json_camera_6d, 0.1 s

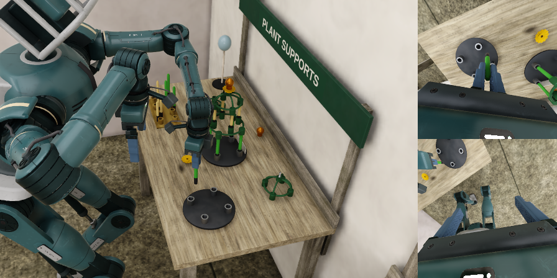R -169 4 1069, -3 78 63, -1 63 -78, 110. L -39 74 1396, -5 77 63, 27 -60 75, 11. Base. Camera 1740, 4 -78 -63
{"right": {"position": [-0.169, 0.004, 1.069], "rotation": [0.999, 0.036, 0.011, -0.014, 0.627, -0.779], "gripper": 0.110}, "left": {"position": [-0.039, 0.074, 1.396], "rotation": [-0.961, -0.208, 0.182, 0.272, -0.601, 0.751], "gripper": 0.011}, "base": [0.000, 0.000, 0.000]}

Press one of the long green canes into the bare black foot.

{"right": {"position": [-0.169, 0.004, 1.069], "rotation": [0.999, 0.036, 0.011, -0.014, 0.628, -0.778], "gripper": 0.110}, "left": {"position": [-0.023, 0.115, 1.362], "rotation": [-0.961, -0.204, 0.187, 0.273, -0.599, 0.752], "gripper": 0.000}, "base": [0.000, 0.000, 0.000]}
